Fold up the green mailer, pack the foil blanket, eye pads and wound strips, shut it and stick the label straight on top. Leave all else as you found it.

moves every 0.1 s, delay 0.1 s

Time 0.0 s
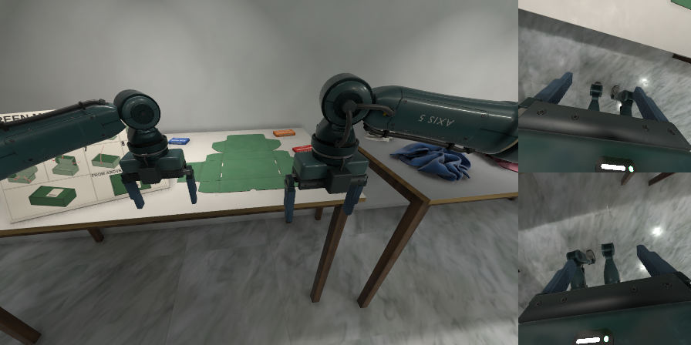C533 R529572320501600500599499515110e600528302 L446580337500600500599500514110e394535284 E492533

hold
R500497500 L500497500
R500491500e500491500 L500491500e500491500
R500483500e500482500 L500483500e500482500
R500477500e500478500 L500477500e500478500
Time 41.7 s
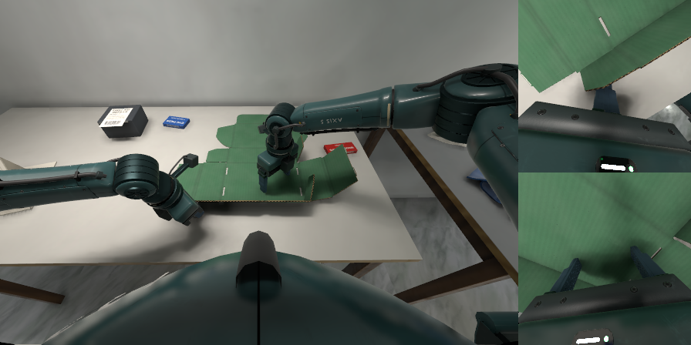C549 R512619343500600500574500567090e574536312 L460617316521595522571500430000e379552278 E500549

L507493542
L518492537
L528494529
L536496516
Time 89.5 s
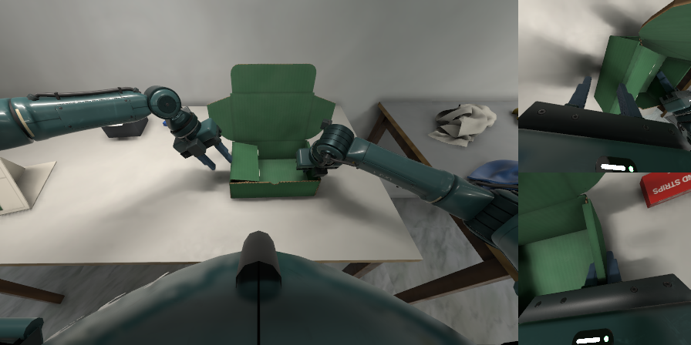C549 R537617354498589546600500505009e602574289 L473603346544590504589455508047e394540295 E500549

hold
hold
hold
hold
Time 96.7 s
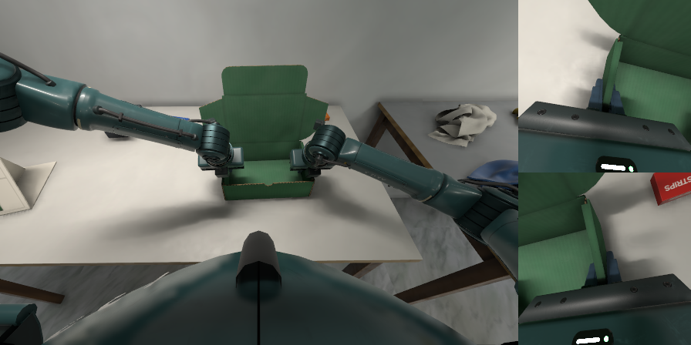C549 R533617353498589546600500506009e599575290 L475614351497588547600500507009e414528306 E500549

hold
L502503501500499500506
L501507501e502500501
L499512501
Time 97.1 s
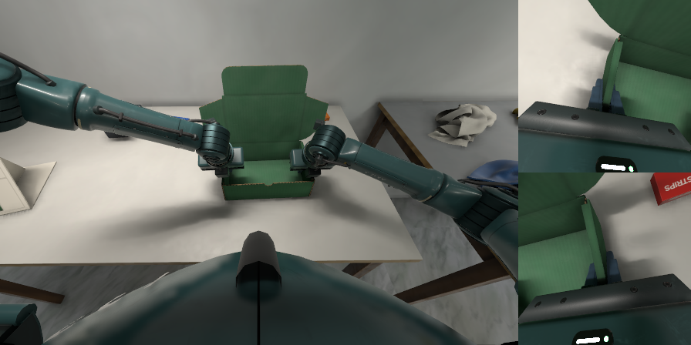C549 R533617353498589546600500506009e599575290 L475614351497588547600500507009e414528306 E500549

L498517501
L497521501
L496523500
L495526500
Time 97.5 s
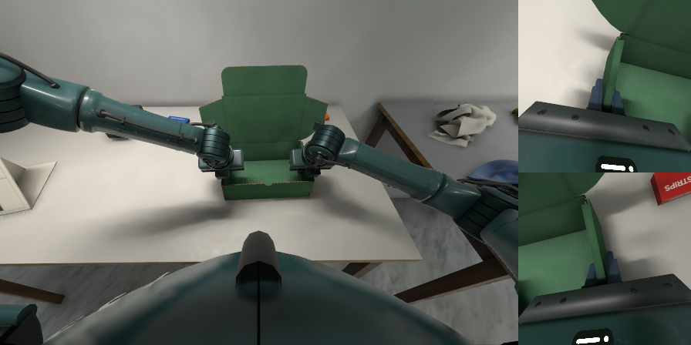C549 R533617354498589546600500506009e598575291 L474616352496587549600500507009e414529307 E500549

L495526500
hold
hold
hold
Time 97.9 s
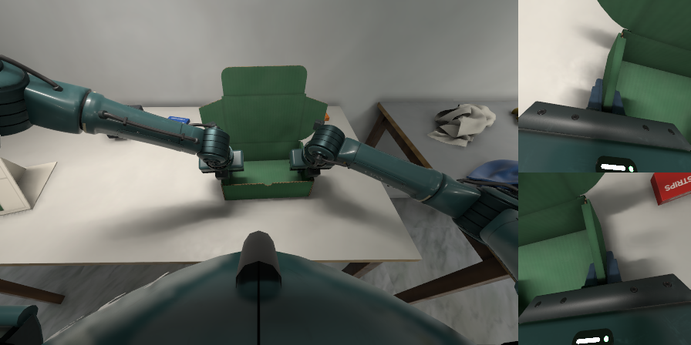C549 R533617354498589546600500506009e598575291 L474617352497589546600500507009e414530307 E500549

hold
hold
R498505500502500500509 L497511501501499500510
R499501502502500500514 L499501501501499500517
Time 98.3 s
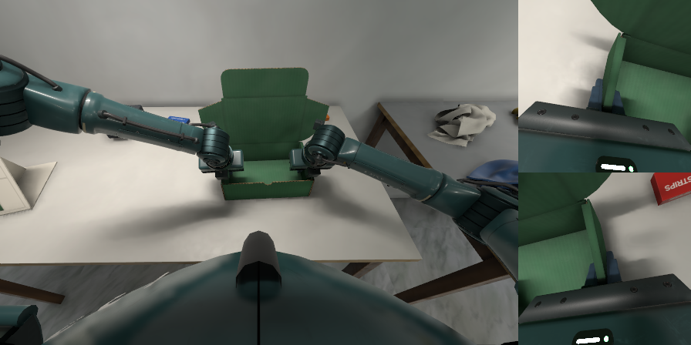C549 R533617354498589546600500506009e598575291 L474617352497589546600500507009e414530307 E500549

R500498502 L500492501499499500500e500491499
R500494501500500500510 L500483499496500500510
R501481499493500500500 L501467495488500500500
R501466496485500499503e491484516 L501456490480500499509
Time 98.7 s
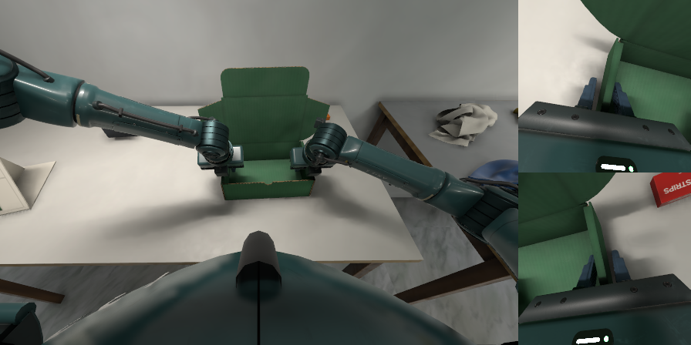C549 R533615353497589545600500506029e599574290 L474613350497590543600500507030e414526306 E500549

R502458494480499499500e485479521 L500456485479500498500
R501456491478499499514e487470522 L497465480483500498516
R500462486485499499500e496466516 L491476475490500499500
R498471481493499499520e506469507 L486486470497500500522
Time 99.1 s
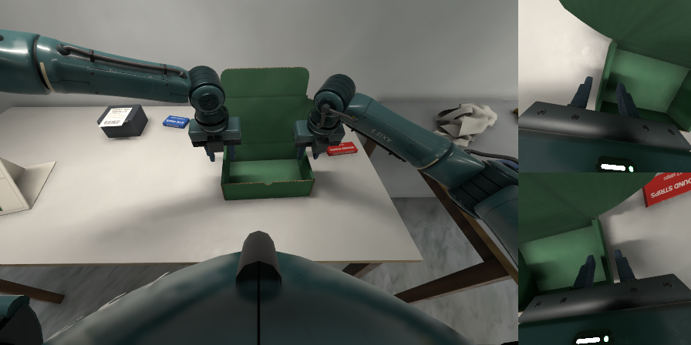C549 R534598351498598520600500507040e594565298 L474596344499599517600500508048e411518302 E500549

R498477477e511471502 L484490468
R497479476499500500521e511474500 L485492471
R497480476e509478499 L491496482499500500500
R497480476500501500521e509478498
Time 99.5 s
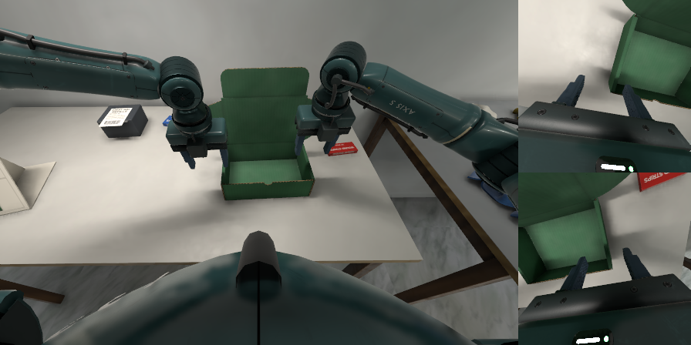C549 R533587342499599514600500508069e598552300 L468590331499599515600500508070e402514296 E500549

R497480476e507480498
R497482478499500500500e506478498
R497489486e503483499
Re501496500
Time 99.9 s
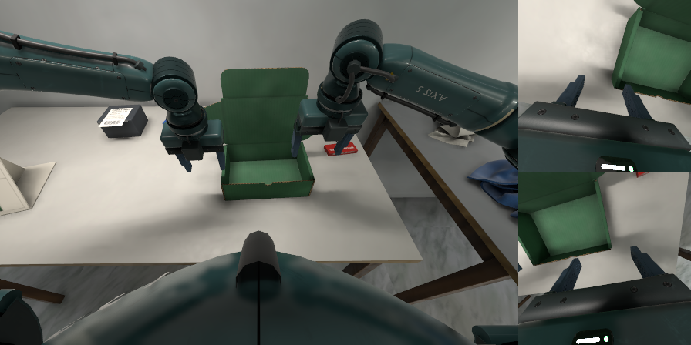C549 R532578331499599514600500507090e601542299 L467590330499599514600500508070e401514295 E500549

hold
hold
hold
hold
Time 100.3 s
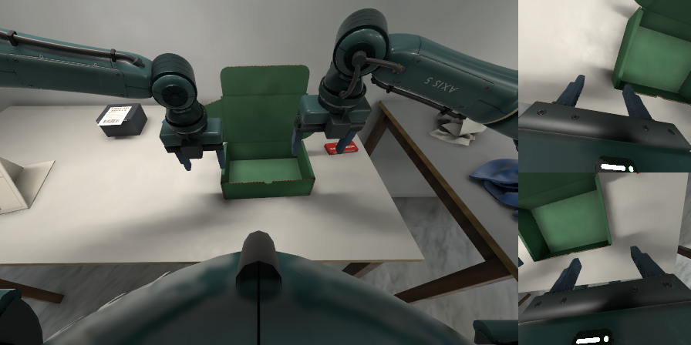C549 R531576330499599514600500507090e601540299 L467589330499599514600500508070e401513295 E500549

R500501500
R500500499 L499500499
hold
hold
hold
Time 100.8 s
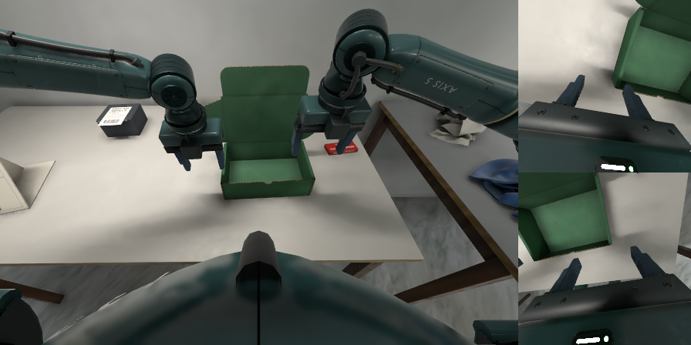C549 R531576330499599514600500507090e601540299 L467589330499599514600500508070e400513295 E500549

B500500502
B499498508
B498496517
B497494527
B497493536
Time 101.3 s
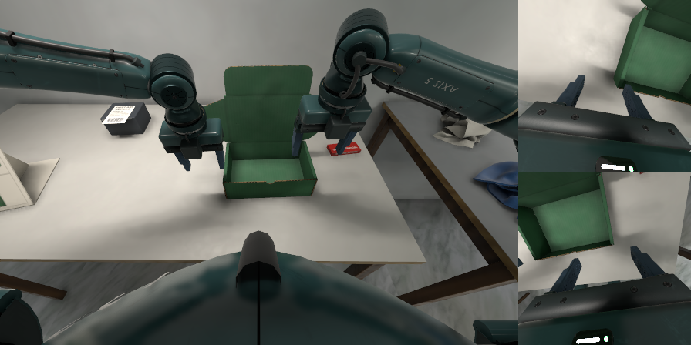C549 R531576330499599514600500507090e601540299 L467589330499599514600500508070e400513295 E500549

B496491545
B495489552
B494487559
B494486565
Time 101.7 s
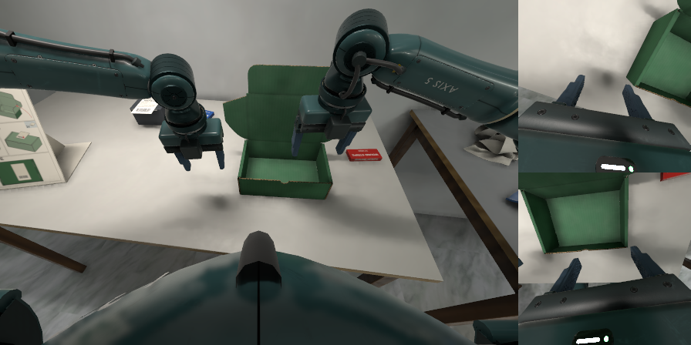C549 R531576330499599514600500507090e601540299 L467589330499599514600500508070e401513295 E500549

B494485570
B494485574
B493484577
B493483579
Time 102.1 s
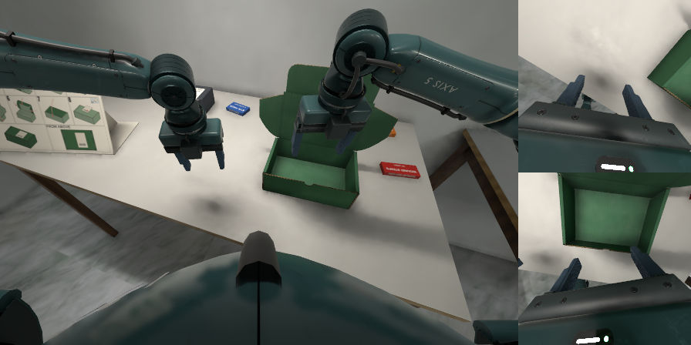C549 R531576330499599514600500507090e601540299 L467589330499599514600500508070e400514295 E500549

B493483580
B493483581
B493483580
B493484577
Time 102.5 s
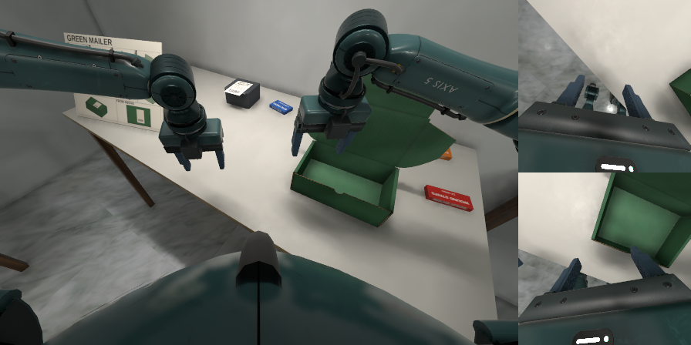C549 R531576330499599514600500507090e601540299 L467589330499599514600500508070e400514295 E500549

B494485573
B494485569
B494486564
B495488558
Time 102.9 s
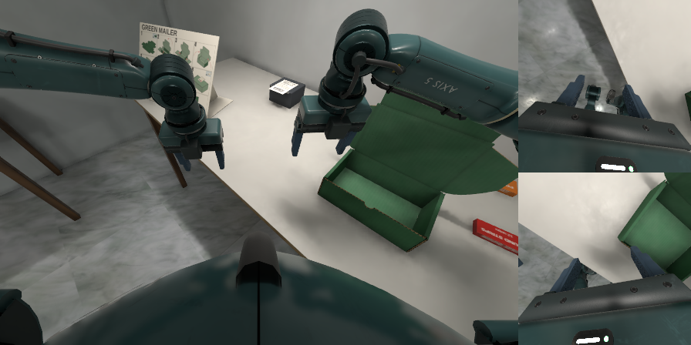C549 R531576330499599514600500507090e601540299 L467589330499599514600500508070e401514295 E500549

B496490551
B496491543
B496493535
B497495526
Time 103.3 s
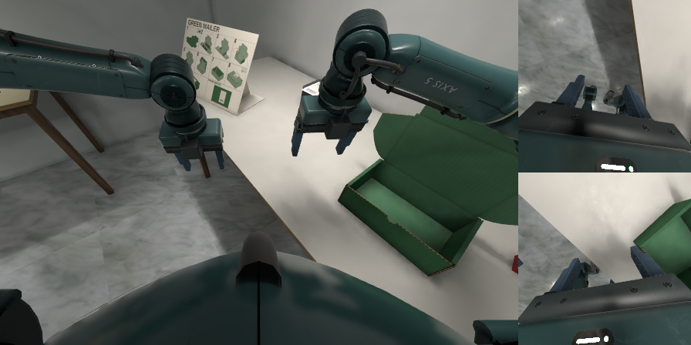C549 R531576330499599514600500507090e601540299 L467589330499599514600500508070e401513295 E500549

B499496517
B500498508
hold
hold
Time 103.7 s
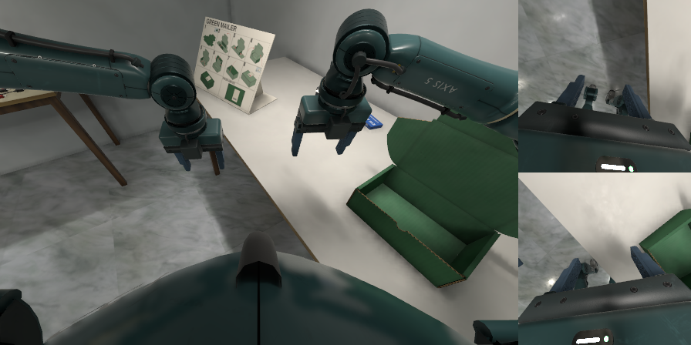C549 R531576330499599514600500507090e601540299 L467589330499599514600500508070e400514295 E500549

R520499489500506501500
R540499477499512501500
R548499472499514502500
R547499473499514502500
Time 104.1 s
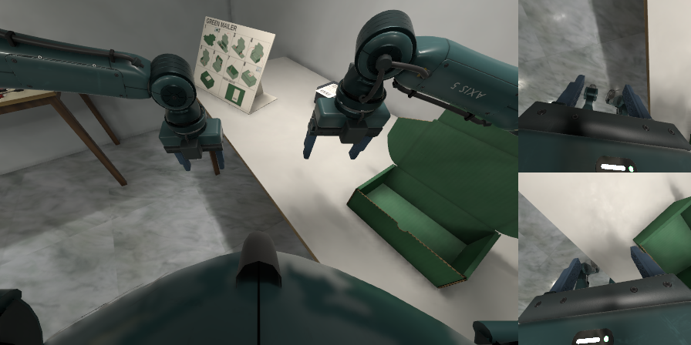C549 R540576325500599514600501498090e609540293 L467589330499599514600500508070e400514295 E500549

R547499473498514501500
R547499473498514501500
R547500472498514501500
R546501471498514501500
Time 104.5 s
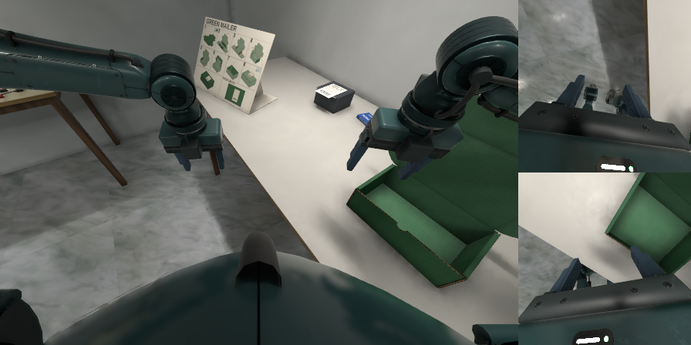C549 R560575313500599512597503477090e625540273 L467589330499599514600500508070e400514295 E500549

R544502470499515501500
R543504469499515501500
R543506468498515501500
R542507467498516501500
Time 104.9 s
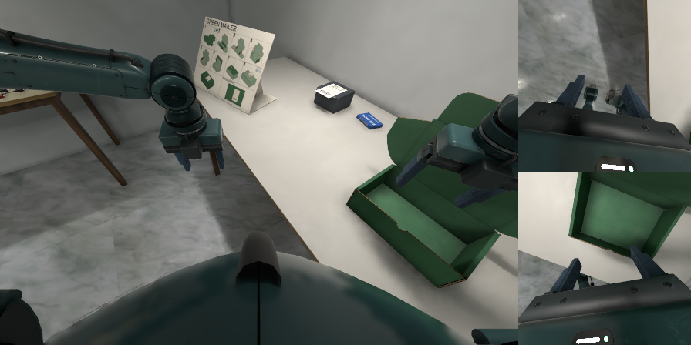C549 R580576300500599511590504456090e634538245 L467589330499599514600500508070e400514295 E500549

R540509466499517501500e493491432
R540510465499517501500e487494432
R540511464499517501500
R540511464499517501500
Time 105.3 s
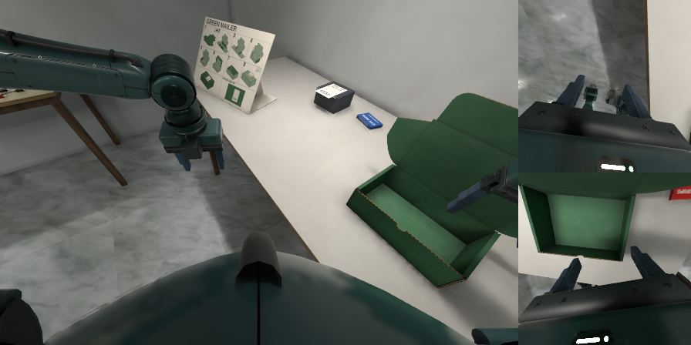C549 R598580286500600509576505435090e632534215 L467589330499599514600500508070e400514295 E500549

R540510466498517501500
R542508468498517500500
R544507470499517500500e478499468
R546507471499518500500e482501477
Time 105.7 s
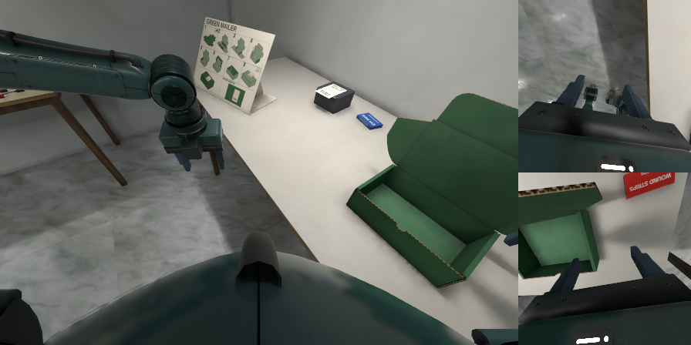C549 R616585271501600507557505418090e621531192 L467589330499599514600500508070e400514295 E500549

R547506474499519500500e487501484
R547505478499519500500
R546506486498519501500
R545507495498519501500
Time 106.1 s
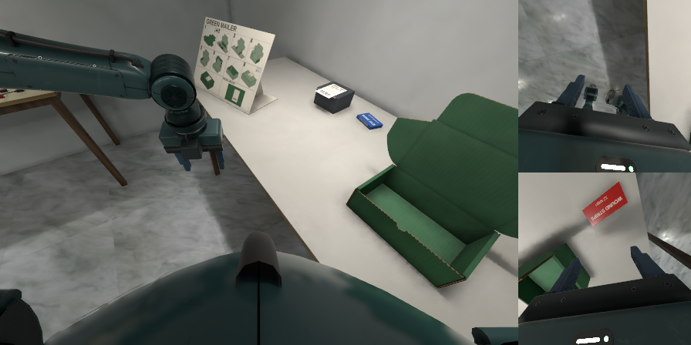C549 R636587260501600505532504405090e615531184 L467589330499599514600500508070e400514295 E500549

R542507505499520500500e515501519
R538507513499522499500e518503524
R535507522499523499500e520503529
R533508528499523499500e522504536
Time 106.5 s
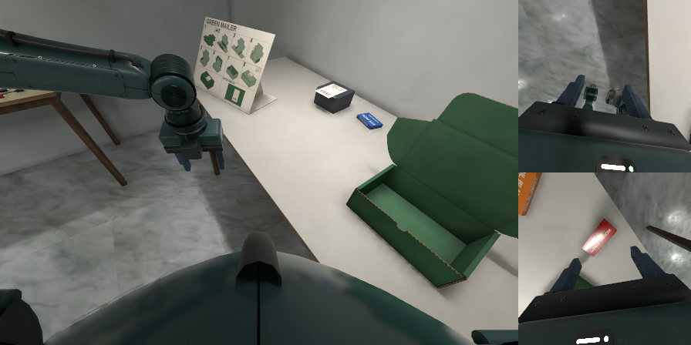C549 R654590261502600503501503400090e621531192 L467589330499599514600500508070e400514295 E500549

R532509534499523499500
R531509539499523499500
R531509543499523499500
R531509545499523499500
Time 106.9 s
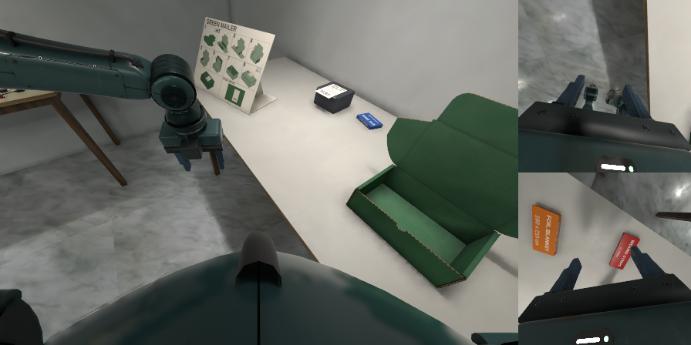C549 R669594275503600500467501406090e630533209 L467589330499599514600500508070e400514295 E500549

R531509545500523499500
R530509543500523499500
R527508538499520498500
R523507534499517498500
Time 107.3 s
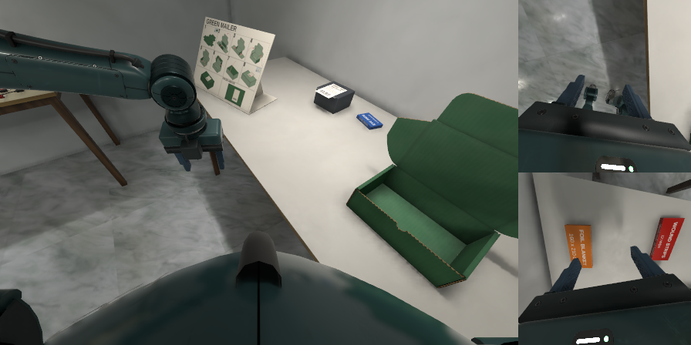C549 R682598293502600497436500423090e635537235 L467589330499599514600500508070e400514295 E500549

R517505527500514499500
R509503518500508499500
R504501509500503499500
hold
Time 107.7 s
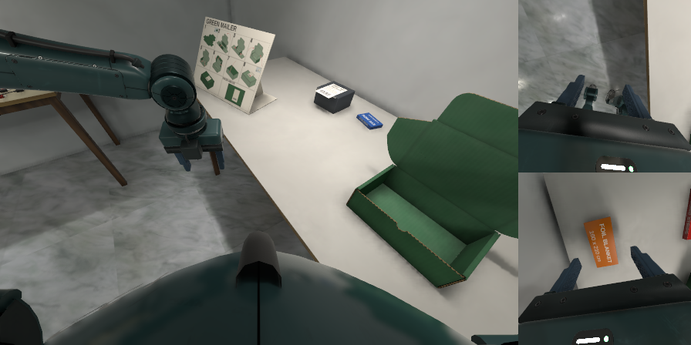C549 R690600304503600496422499438090e632542256 L467589330499599514600500508070e400514295 E500549

hold
hold
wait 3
R500500501
hold
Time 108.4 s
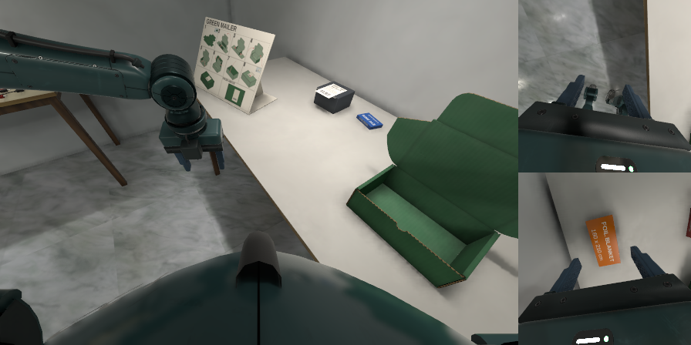C549 R690600305503600496422500438090e631542258 L467589330499599514600500508070e400514295 E500549

hold
hold
R500514497500500500495
R501528495500500500490
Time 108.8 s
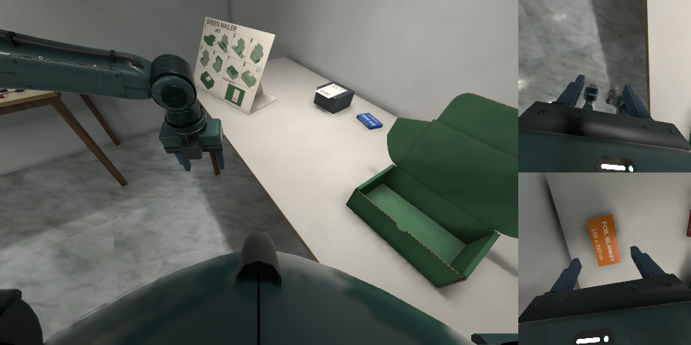C549 R690600305503600496422500438090e631542258 L467589330499599514600500508070e400514295 E500549

R502531495
R501526498500499500494
R500521499
R500518500
